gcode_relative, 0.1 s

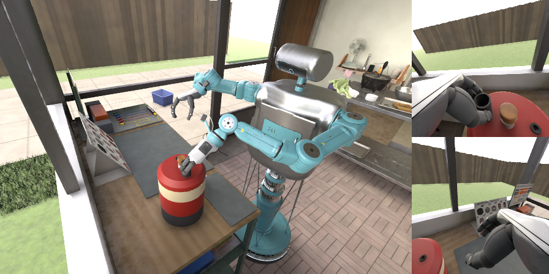R 478 -323 403, 47 28 -84, 50 -86 -1, 54, tips 15 13 125, 21 81 125, 4 81 125. L 621 -110 326, 17 -47 -86, -93 -36 1, 28, tips 14 -25 124, 21 -68 125, 4 -68 125. Base. Camera 980 342 832, -59 -59 -55, -73 69 5

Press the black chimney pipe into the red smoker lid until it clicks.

T1 G91 G1 X0.0 Y0.0 Z0.0 A0.0 B0.0 C0.0 S54.3
T2 G91 G1 X-0.1 Y0.0 Z-2.7 A0.0 B0.0 C0.0 S12.8
